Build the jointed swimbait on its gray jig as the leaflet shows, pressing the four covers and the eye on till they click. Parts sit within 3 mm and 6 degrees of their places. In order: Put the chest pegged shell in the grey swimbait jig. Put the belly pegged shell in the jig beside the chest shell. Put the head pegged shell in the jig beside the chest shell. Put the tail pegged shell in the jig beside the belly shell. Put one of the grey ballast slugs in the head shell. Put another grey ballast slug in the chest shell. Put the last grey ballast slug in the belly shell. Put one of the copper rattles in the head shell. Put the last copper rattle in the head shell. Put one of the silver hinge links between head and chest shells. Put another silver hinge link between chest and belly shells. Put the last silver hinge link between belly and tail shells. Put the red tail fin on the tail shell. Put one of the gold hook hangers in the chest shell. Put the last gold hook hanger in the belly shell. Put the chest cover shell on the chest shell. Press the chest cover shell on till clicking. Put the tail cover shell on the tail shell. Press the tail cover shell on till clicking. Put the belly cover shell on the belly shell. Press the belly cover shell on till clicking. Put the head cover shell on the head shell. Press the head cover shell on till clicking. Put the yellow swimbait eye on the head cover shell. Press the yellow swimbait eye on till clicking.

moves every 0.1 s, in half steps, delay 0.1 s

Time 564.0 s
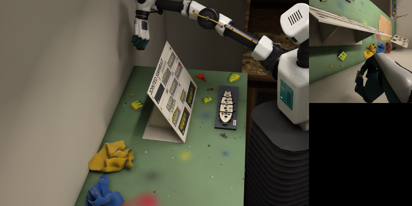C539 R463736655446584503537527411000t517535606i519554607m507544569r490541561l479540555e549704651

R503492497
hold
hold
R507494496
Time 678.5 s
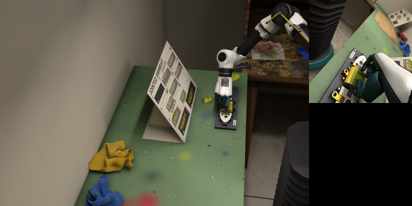C539 R566792608499600500482500402013t518528607i517569608m507542573r490540564l479539558e628694631

R501462499r500500502
R501468499l500500501
Ri500499500
hold
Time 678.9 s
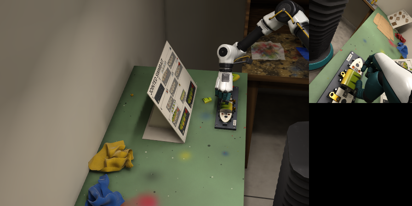C539 R566786608499600500482500402014t517527606i517567608m507544574r490540566l479539559e630692631

hold
hold
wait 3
R514498494503486500500t500501500
R527498489503470500500
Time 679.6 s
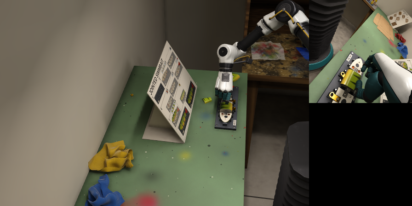C539 R566787608499600500483500401013t517527606i517567608m507544574r490540566l479539559e630691631

R539498488504456501500
R546496489506446503500
R549494492506442503500
R547492497504442501500
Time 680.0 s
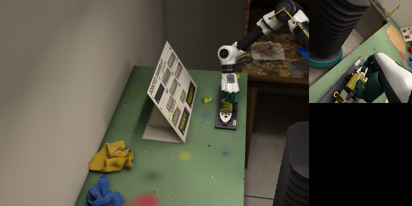C539 R574787606497600503517504401013t517528606i517567608m507544574r490540566l479539559e630690630

R544492503504440501500
R543492507504440501500
R541490512503440500500
R540490516503440500500
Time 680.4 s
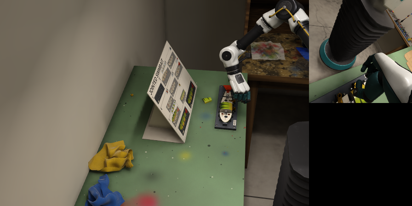C539 R583786607494600504556507418013t517528606i517567608m507544574r490540566l479539559e629687628

R536488520503440500500
R533488523504442501500
R529488528506442500500
R528488532504440498500
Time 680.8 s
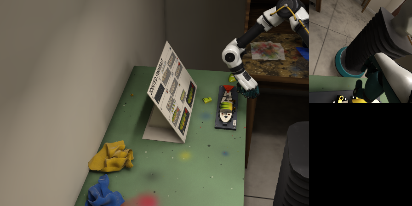C539 R590784612491600503586509449013t517528606i517567608m507544574r490540566l479539559e630684627

R522490535504442498500
R519490538504442498500
R518490539503442497500
R514490541503442497500
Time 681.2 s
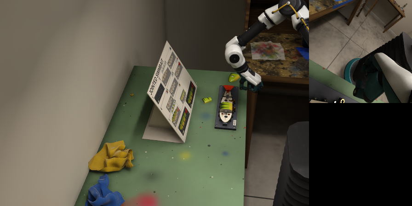C539 R595783620491600502599509490013t517528606i517567608m507544574r490540566l479539559e632682627

R509494539504444498500
R507496537504450498500
R504496531501460499500
R502496521501470499500
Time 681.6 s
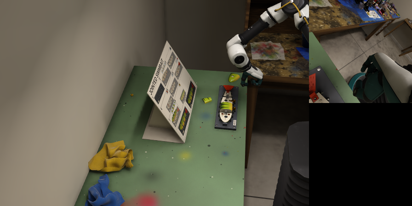C539 R596782629492600500595508529013t517528606i517567608m507544574r490540566l479539559e635682628

R502498510501484499500
hold
hold
hold
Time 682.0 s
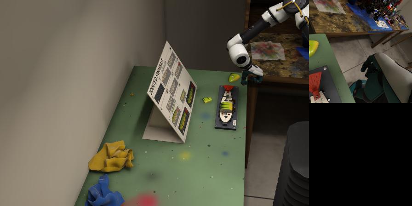C539 R597782631493600500592507538013t517528606i517567608m507544574r490540566l479539559e635682628

B500504500
R501496499 B500516500
B500533499
B500546499
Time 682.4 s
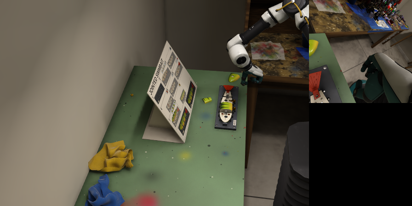C539 R596783629492600499592507538013t517528606i517567608m507544574r490540566l479539559e633681621

B500552499
B500551499
B500543499
B500527500
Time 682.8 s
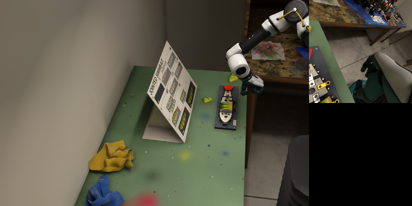C539 R592781605493600500592507538013t517528606i517567608m507544574r490540566l479539559e630682601

hold
hold
hold
hold
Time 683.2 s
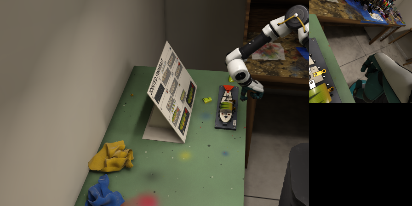C539 R591782603493600500592507538013t517528606i517567608m507544574r490540566l479539559e630682599

hold
hold
hold
hold
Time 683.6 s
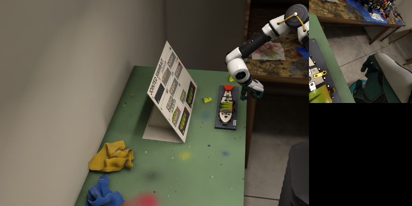C539 R591782602493600500592507538013t517528606i517567608m507544574r490540566l479539559e629682598

hold
hold
R499500507501486499500
R496506518503468497500
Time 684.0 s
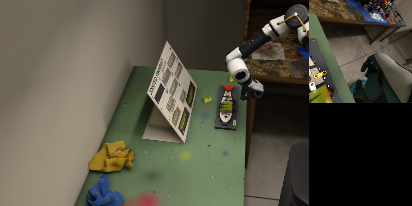C539 R591782603493600500592507538013t517528606i517567608m507544574r490540566l479539559e629682598

R492510531506452497500
R488510536506444497500
R484514540504440496500
R481516540506440494500
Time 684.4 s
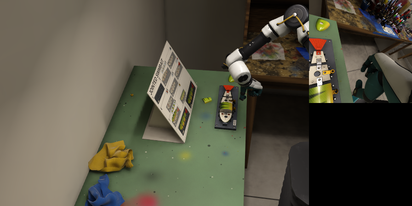C539 R589785610495600500573503569013t517528606i517567608m507544574r490540566l479539559e629682599

R477510536506440494500
R474500530504440496500
R474494525506442497500
R476494522508446497500
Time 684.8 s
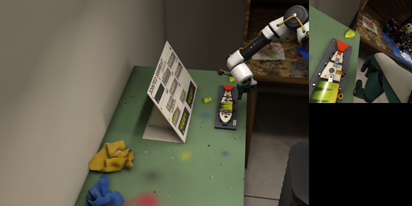C539 R584787618499600502536499593013t517528606i517567608m507544574r490540566l479539559e631684600

R481504515508458497500
R485514507506470497500
R492510503
R497500500500496500500
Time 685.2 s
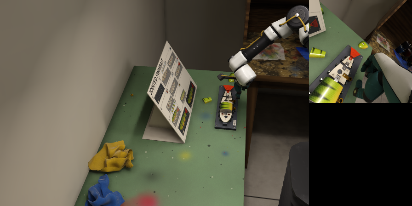C539 R580789621500600506509494599013t517528606i517567608m507544574r490540566l479539559e631685600

hold
hold
R501508499501498501500
R499518499501496501500
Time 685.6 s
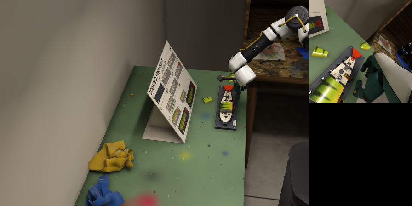C539 R580789621500600506508494599013t517528606i517567608m507544574r490540566l479539559e631685601

R496526499500496500500
R496528499500496500500
R499528499
R501526499
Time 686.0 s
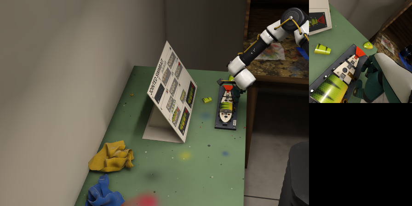C539 R579796621500600506505494600013t517528606i517567608m507544574r490540566l479539559e624686599

R501518499
R501510499
hold
hold
